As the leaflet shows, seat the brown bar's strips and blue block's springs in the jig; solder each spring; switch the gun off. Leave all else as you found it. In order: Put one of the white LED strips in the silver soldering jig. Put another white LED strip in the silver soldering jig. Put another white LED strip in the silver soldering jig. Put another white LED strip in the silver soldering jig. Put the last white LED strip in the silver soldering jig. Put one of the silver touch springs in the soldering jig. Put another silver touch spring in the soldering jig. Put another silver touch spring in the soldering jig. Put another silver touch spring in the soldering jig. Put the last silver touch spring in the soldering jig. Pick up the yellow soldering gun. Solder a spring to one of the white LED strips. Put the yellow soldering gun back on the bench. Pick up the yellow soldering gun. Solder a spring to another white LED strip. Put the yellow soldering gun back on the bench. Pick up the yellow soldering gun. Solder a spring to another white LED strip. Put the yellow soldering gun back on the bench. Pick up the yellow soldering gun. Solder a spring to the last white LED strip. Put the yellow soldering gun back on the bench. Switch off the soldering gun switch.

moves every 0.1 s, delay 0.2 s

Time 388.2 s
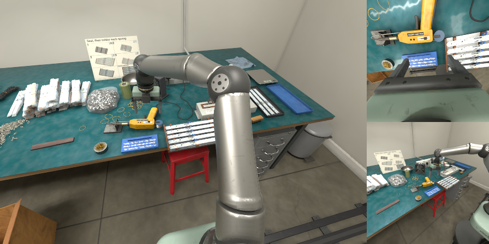C545 R459625393492600499599508511100e529552332

hold
hold
hold
hold
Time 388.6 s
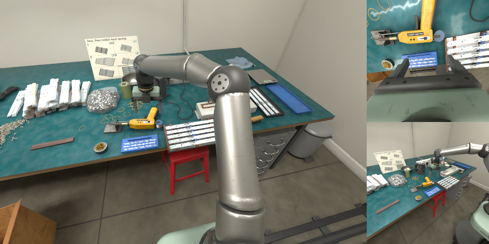C545 R459625393492600499599508511100e529552332

hold
hold
hold
hold
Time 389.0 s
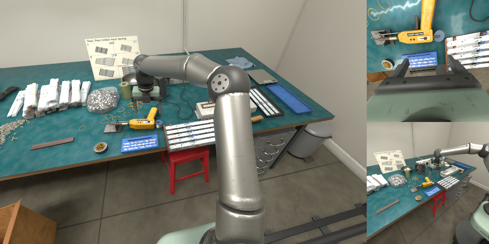C545 R459625393492600499599508511100e529552332

done
